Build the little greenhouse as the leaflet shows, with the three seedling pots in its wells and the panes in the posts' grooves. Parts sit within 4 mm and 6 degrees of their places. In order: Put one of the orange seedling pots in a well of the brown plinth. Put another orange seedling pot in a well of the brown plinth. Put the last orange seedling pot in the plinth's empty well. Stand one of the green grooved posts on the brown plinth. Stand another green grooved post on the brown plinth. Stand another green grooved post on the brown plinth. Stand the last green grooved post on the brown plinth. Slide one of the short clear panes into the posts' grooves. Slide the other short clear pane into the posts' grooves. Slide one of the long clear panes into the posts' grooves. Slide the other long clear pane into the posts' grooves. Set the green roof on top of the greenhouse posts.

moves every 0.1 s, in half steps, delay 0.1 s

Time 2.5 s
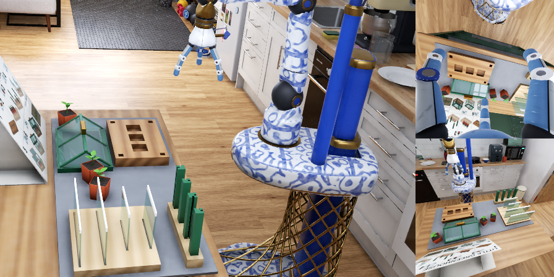C527 R512667698499600500497500400142t500418647i571541647m429541647e591606720

hold
R500494500
R500480500e500482500
R500464500e500464500
R500458500e500456500
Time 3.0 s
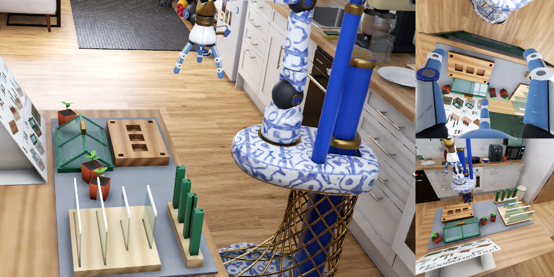C527 R512662698499600500497500400142t500418647i571541647m429541647e591602720

R500462500e500458500
R500474500e500468500
hold
hold
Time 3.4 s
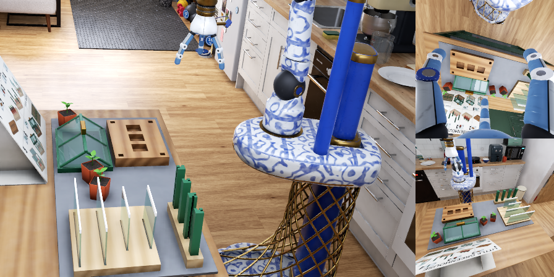C527 R512657698499600500497500400142t500418647i571541647m429541647e591596720

hold
hold
hold
B503500503
B511501509
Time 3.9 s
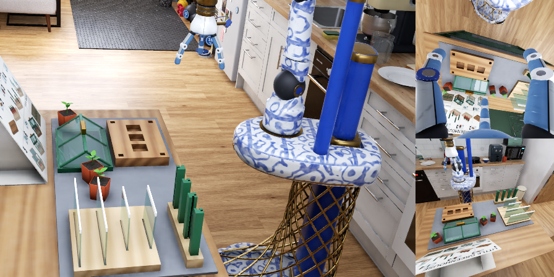C527 R512657698499600500497500400142t500418647i571541647m429541647e591596720

B519501516
B527502522
B533503527
B538503532
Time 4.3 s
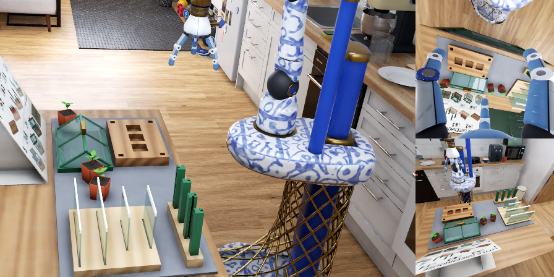C527 R506657693499600500502500400142t500418647i571541647m429541647e583596719

B541504535
B543504535
B542504534
B539503533
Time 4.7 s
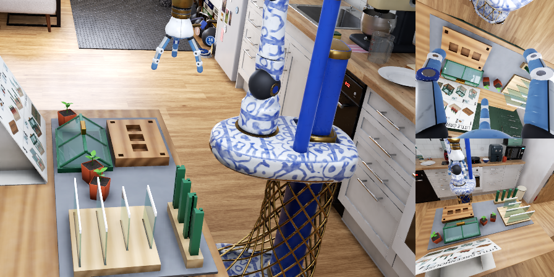C527 R491657681499600500512500401142t500418647i571541647m429541647e566596715

B535503529
B528502523
B521502518
B512501510
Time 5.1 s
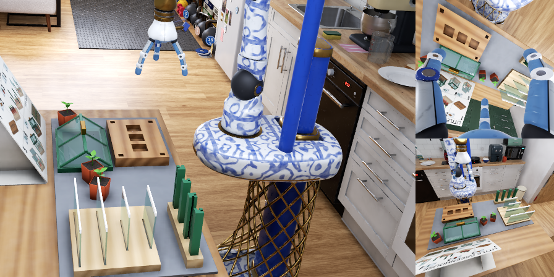C527 R480657670500600500520500402142t500418647i571541647m429541647e551596710

hold
hold
hold
hold
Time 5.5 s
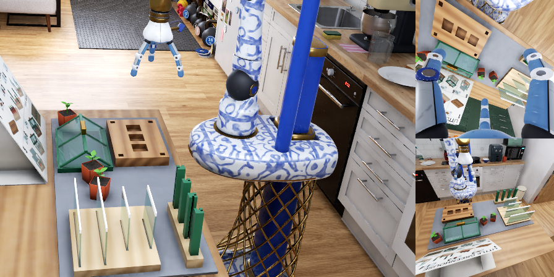C527 R478657668500600500522500402142t500418647i571541647m429541647e548596708

hold
hold
R496508493500502500500t500502500i499499500m501499500
R490518484t500507500i494497500m506497500
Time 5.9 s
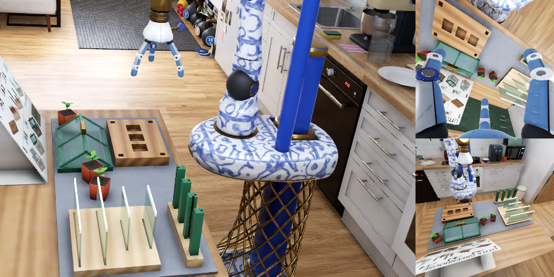C527 R478657668499600500522500402142t500418647i571541647m429541647e548596708

R483530472500506500500t500512500i490494500m510494500
R476540462500508500500t500511500i490495500m510495500
R470550453500508500500t500509500i491495500m509495500
R469554449500510500500t500506500i491495500m509495500
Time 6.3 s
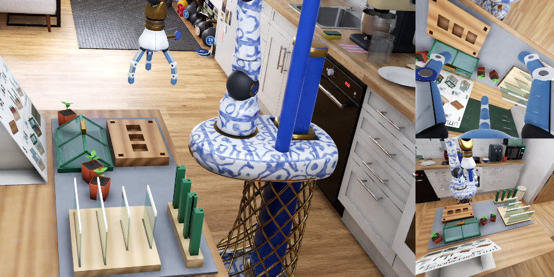C527 R473664661500600500517500402123t500431647i560535647m440535647e542597701

R467556448499510501500t500505500i491494500m509494500
R467556448499510501500t500505500i491495500m509495500
R467556448499510501500t500506500i491495500m509495500
R467556448499510501500t500507500i491495500m509495500
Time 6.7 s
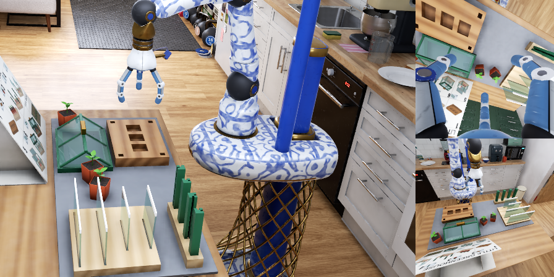C527 R467675651500600500511500401105t500437647i551529647m449529647e535599693

R467556448499512501500t500508500i491495500m509495500
R467556448499512501500t500508500i496498500m504498500
R466556446499510501500t500508500i497498500m503498500
R467556448499510501500t500508500
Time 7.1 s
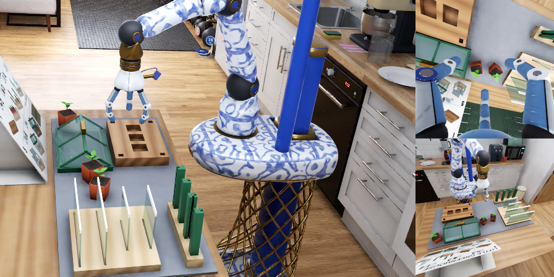C527 R460687640500600500502500400084t500446647i541524647m458524647e525605683

R467556448499510501500t500503499i490494498m510494498
R467556448499510501500i499499500m501499500
R466558446499512501500t500504499i497498499m503498499
R466556449499512501500t500502500i504502500m496502500
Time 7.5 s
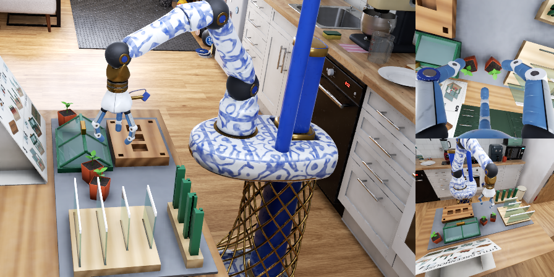C527 R453700628501600501495501400072t500452646i536521646m464521646e516613672

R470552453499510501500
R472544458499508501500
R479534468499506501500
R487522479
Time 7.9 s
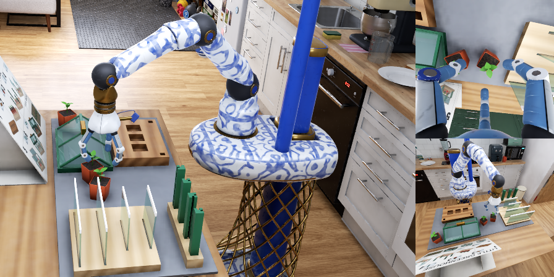C527 R446711618501600501487501401075t500454646i539523646m461523646e508624663

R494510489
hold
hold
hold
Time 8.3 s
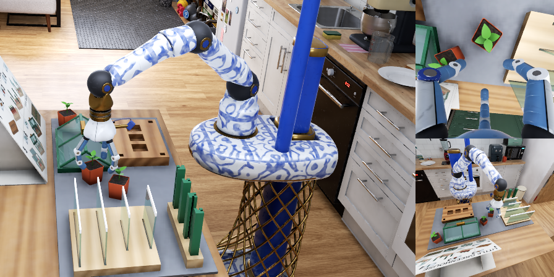C527 R444714615500600501486501401076t500454646i540523646m460523646e506628661

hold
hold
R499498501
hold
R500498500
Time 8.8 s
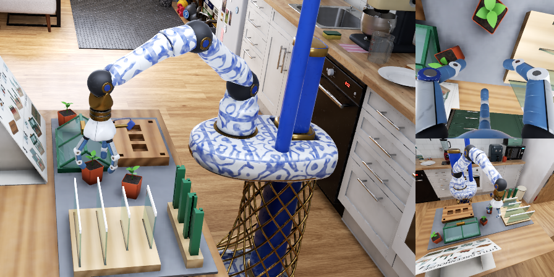C527 R444714615500600500486500401076t500454646i540523646m460523646e506628661

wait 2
R523498508500504500500
R550498515500506500500e540462508
R581498524500506500500e559446517
R599500528500508500500
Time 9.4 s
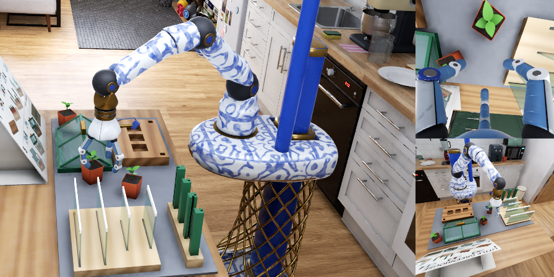C527 R449714617500600500484500401076t500454646i540523646m460523646e510623662

R589498526500508500500
R564498521501506499500
R533500510
hold
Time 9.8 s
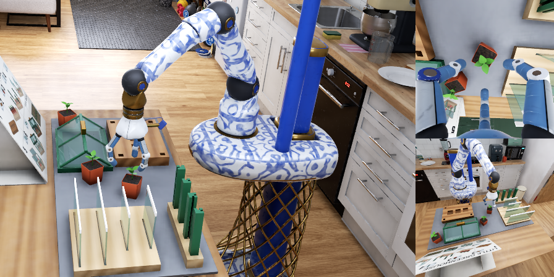C527 R467714622499600499479499402076t500454646i540523646m460523646e522613668

R500500500
R499500501500500500500
hold
hold
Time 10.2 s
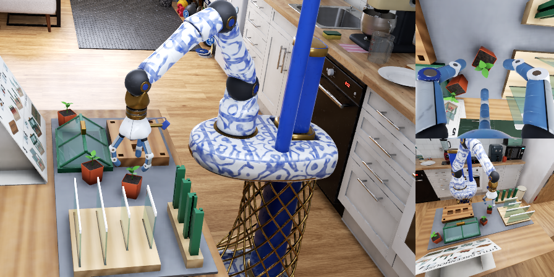C527 R468714622500600500478500402076t500454646i540523646m460523646e523612668

R500522500
R500548500500498500500
R497568500500496500500
R497576500500496500500t500503500i498499500m502499500
